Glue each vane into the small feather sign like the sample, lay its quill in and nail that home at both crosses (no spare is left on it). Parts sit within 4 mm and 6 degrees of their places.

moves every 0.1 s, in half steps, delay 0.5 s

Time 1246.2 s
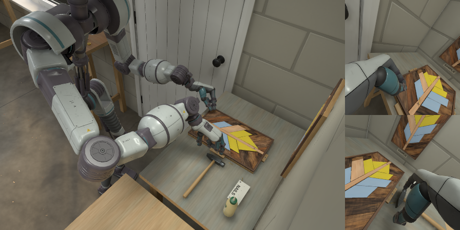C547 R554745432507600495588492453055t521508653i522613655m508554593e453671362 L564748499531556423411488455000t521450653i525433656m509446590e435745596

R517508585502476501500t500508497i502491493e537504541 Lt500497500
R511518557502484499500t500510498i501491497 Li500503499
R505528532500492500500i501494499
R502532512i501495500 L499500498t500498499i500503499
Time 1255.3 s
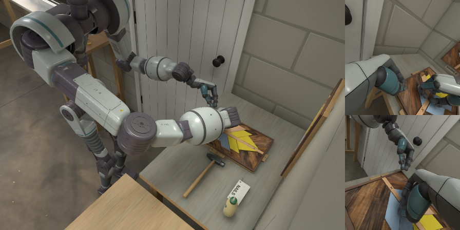C547 R572756468502600506521494598000t524542632i528571635m508554586e476671385 L565747501531557424411488455000t522450653i525433655m509446590e435745597

hold
R500500500
R500494500500502500500
R500488500500504500500t500501500i500498500
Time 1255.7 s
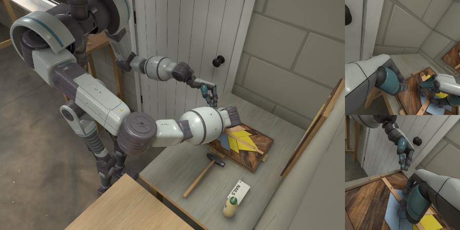C547 R572756468502600506521494598009t524537633i526580635m508554592e476671385 L565747501531556423411488455000t521450653i525433656m509446590e435745597

R502490499499510498500i500499500
R500498500498518499500t500500499
R498502501498528499500t500503500i500498500
R500498500497532497500t500501500e495460476
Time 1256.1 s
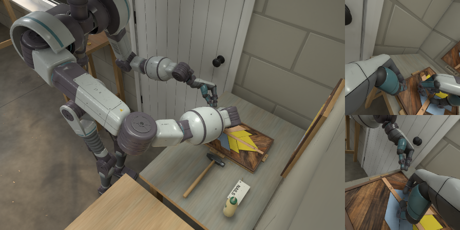C547 R572756468502600506521494598012t524535633i526581635m508555592e476671385 L565747501531557424411488455000t521450653i525433656m509446590e435745597

R498498501497534497500t500503499i500497499m500499496
R498498501497536497500t499500500i500499500m500500501
R499500502497536497500t500499500m500500501
R499498502497534497500i500501501
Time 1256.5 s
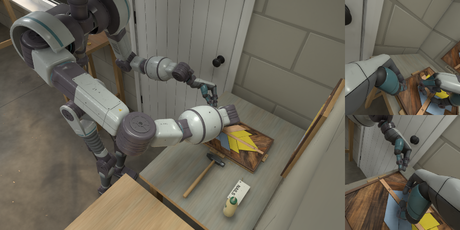C547 R572754468503600504531495595011t524536633i526580635m508555592e475667382 L565747501531557423411488455000t521450653i525433656m509446590e435745597

R497500503497534497500t500501500m500500501e509460502
R499500502497534497500e496498495
R499500502497534497500
R500500500497536497500
